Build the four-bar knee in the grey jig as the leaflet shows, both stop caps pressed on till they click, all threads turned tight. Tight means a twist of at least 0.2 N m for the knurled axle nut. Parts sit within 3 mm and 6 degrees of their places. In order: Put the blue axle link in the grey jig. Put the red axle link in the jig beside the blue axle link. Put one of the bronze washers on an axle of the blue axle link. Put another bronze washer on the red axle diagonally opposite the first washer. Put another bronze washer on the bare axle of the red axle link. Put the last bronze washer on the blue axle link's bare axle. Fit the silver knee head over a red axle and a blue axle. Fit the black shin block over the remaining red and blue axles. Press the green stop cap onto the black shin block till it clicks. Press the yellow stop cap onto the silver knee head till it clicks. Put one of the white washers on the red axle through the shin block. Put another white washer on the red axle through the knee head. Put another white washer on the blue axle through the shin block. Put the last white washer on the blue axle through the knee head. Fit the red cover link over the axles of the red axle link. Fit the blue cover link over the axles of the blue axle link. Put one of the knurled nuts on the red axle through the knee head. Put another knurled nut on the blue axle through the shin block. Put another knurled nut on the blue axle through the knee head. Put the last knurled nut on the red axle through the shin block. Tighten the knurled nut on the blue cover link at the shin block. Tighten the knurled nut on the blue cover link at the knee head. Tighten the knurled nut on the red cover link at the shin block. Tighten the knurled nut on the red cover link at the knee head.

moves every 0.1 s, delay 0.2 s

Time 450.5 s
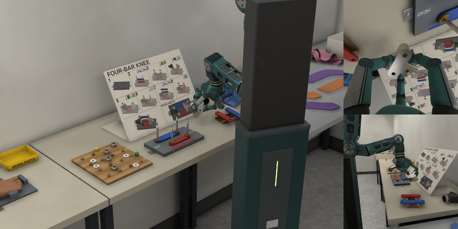C525 R527739783448578535418443506034t500475651i523513651m478513652e583695712

R469489497484541520500i469487482m533483479
R476487484481541518500i468487482m533483479
R485487472478541515500i468487482m533483478
R495488466475540511500i468487482m533483478
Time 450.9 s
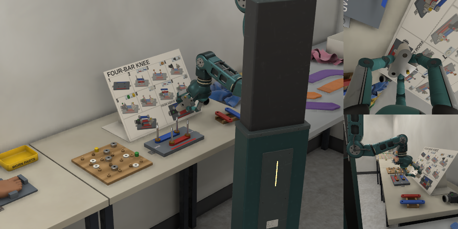C525 R514735784453571552459430558034t500475651i523513651m478513652e580696718

R500490465472539508500i468487482m533483478
R501491466470538504500i468487482m533483479
R501491468469537500500i468488482m533483479
R500491470470535495500i468488482m533483479
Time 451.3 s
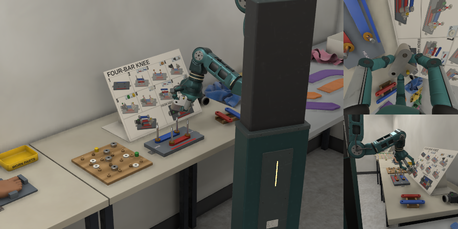C525 R512731769471584545512457589034t500475651i523513651m478513652e580696720

R501493473471531492500i468488482m533483479
R501497478475524491500i468488482m533483479
R501500483481517492500i468488482m533483479
R501500490489509495500i468488482m533483479
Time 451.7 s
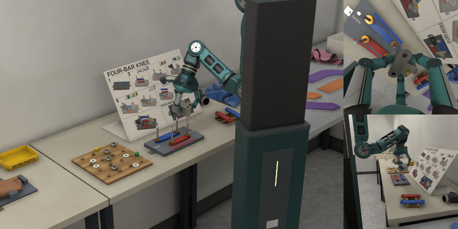C525 R512729756493599514554492584034t500475651i523513651m478513652e574697725

R501499497496503498500i468488482m533483479
Ri468488482m533483479
Ri468488482m533483479
Ri468488482m533483479
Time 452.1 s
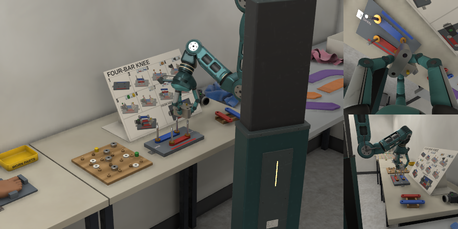C525 R513729752501600500563500578034t500475651i523513651m478513652e571697727

Ri468488482m533483479
R500500500i468488482m533483479
R500501500i468488482m533483479
Ri468489482m533483479
Ri468489482m533483479
Ri468489483m533483479
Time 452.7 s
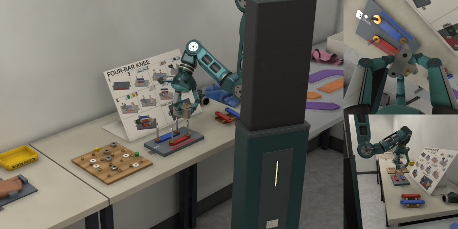C525 R513729752501600500563499578034t500475651i523513651m478513652e571697727

Ri468489483m533483479
R501501500i468489482m533483478
R501504501i468489482m533483478
R501506501i468489482m533484479
R500505500i468489482m533484479
R500503500i468489482m534484478
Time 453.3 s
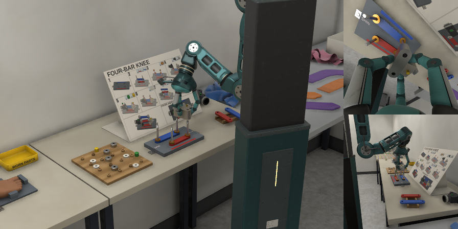C525 R513731753501600500563499578034t500475651i523513651m478513652e571697727

R500503500i468489482m534484478
R501504500i468489483m533484479
R501504500t499522489i468489482m533484479
R501505501501501500500i468489483m533484479
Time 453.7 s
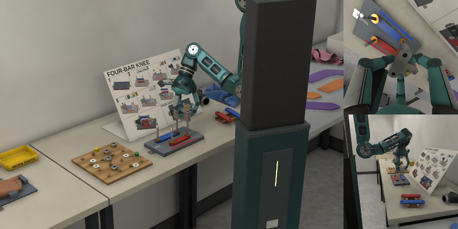C525 R513732753501600500563499578034t500475651i523513651m478513652e572697726

R500505501i468490483m534484479
R500505500i468490483m534484479
R500504500i468490483m533484479
R500504500i468490483m533484479
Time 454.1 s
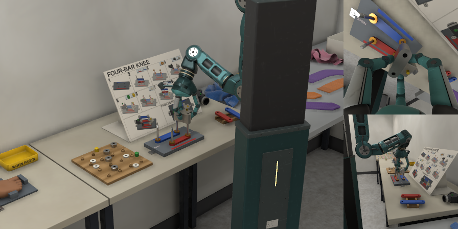C525 R513735753501600501563499577034t500475651i523513651m478513652e573697726

R500504500i468490482m533484479
R500504500t499522490i468490483m533484480
Rt499521490i468490483m533484479
Rt499521490i468491484m533484479
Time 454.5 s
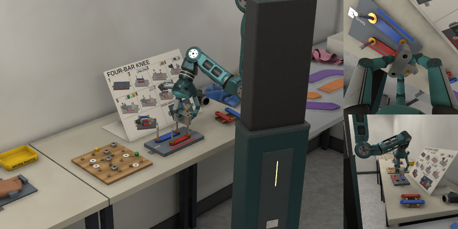C525 R513737753500600501563499577034t500475651i522513651m478513652e573697725

Rt499521490i468491484m533484479
Rt499521490i468491484m533484479
R500499501t499521490i468491484m534484479
R500494501t499521490i468491484m534484479
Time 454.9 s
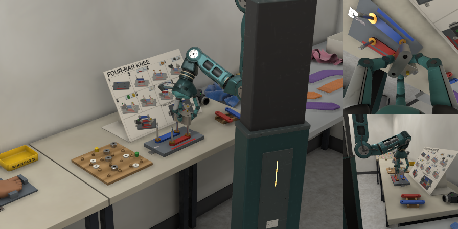C525 R513737753500600501563499577034t500475651i522513651m478513652e573697725

R500488501t499521490i468491483m534484478
R499484500t499521490i468491483m534484478
R500486500t499521490i468491483m534484479
R501490500t499521490i468491483m534484479
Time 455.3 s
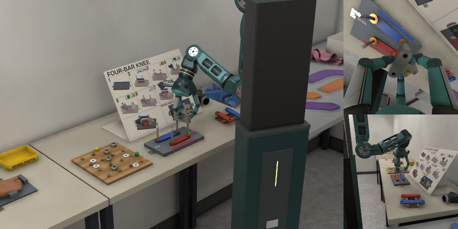C525 R513734753500600501563499577034t500475651i522513651m478513652e573697726

R501494500t499521490i468491483m534484478
Rt499521490i468491483m534484478
Rt499521490i468492483m534484478
Rt499520491i468492484m534484479
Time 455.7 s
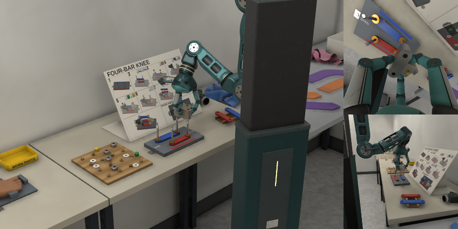C525 R513730753500600501563499577034t500475651i522513651m478513652e571697727

Rt499520491i468492484m534484479
R500500500499499500500i468492483m534484478
R500502499499499499500t499520490i468492483m534484478
R500504499499499498500t499520490i468492483m534484478
R500504500i468492483m534484478
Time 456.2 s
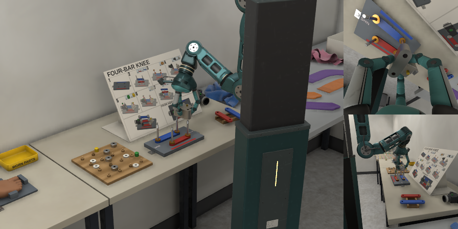C525 R513730753501600501563499578034t500475651i522513651m478513652e571697727

R500503500t499520491i468492484m534484479
R500503500t499520491i468492484m534484479
R501504500t499520491i467492484m534484478
R501505501t499520491i467493484m534484478
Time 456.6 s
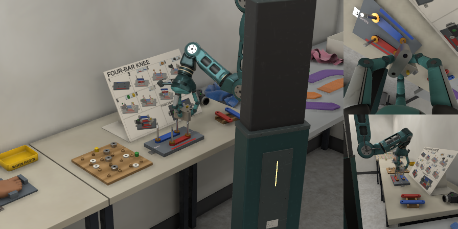C525 R513732753502600500562499578034t500475651i522513651m478513652e571697727

R501505501t499520491i467493484m534484478
R501505500t499520491i467493483m534484478
R501505500t499520491i467493483m534484478
R500504500t499520491i467493483m534484478
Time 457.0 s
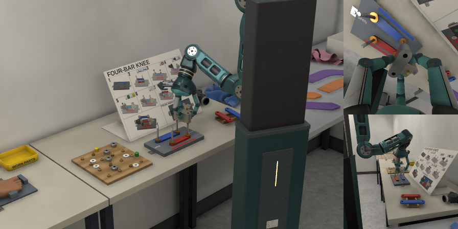C525 R513735753502600500562499578034t500475651i523513651m478513652e571697727

R500504500t499520491i467493483m534484478
R500504500t499520491i467493483m534484478
R500504500t499520491i467493484m534485479
Rt499520491i467493484m534485479
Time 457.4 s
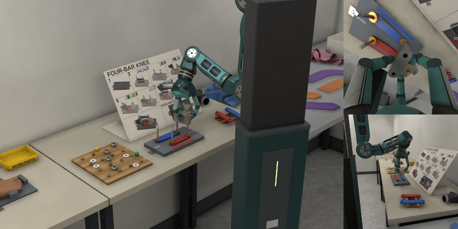C525 R513737753502600500562499578034t500475651i523513651m478513652e572697726

Rt499520491i467493484m534485479
Rt499520491i467493483m534485479
Rt499519491i467493483m534485479
R500501500t499519491i467494484m534485479
R500506500t499519492i467494484m534485479
R500512500t499519492i467494484m534485479
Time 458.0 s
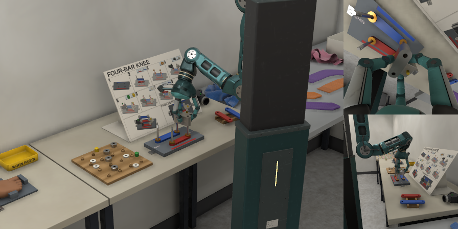C525 R513738753502600500562499578034t500475651i523513651m478513652e572697726

R501517500t499519492i467494484m534485479
R501518500t499519491i467494484m534485479
R500516500t499519491i467494484m534485479
R500511500t499519491i467494484m534485479
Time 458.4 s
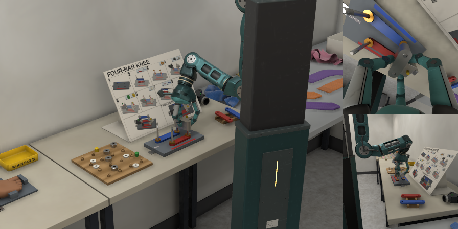C525 R513744752502600500562499578034t500475651i523513651m478513652e573697725

R500506500t499519491i467494484m534485479
R500502500t499519491i467494484m534485479
Rt499519491i467494484m534485479
Rt499519491i467494484m534485479
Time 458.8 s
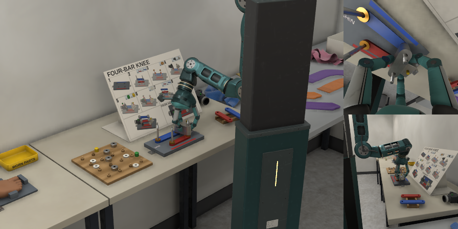C525 R513748753502600500562499578034t500475651i523513651m478513652e574697725

Rt499519491i467494484m534485479
Rt499519491i467494484m534485479
R500500500t499510496i484494493m519492491
R500500500500499500500t500500501i499500500m501500500
Rt500499500i501500500m499500500
R501500500500499500500t500499500i501501500m499500500
Rt500498499i501501499m499500499
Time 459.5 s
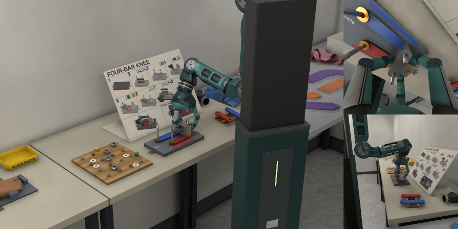C525 R513748753502600500562499579036t500474652i523513651m477513652e574697725

Rt500498500i502501500m499501500
R500500500500501500500t500491500i508505500m491505499
R500499500t500490501i510506501m488507500
R500496500t500491501i507504501m491505500
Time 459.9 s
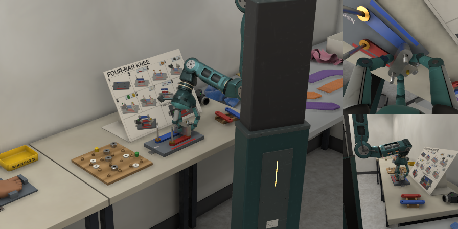C525 R513748752502600500561499579041t500472651i526515651m475514652e574697725

R500492500m497502501
R502484502500501500500
R505476506500503500500
R513474514500510500500
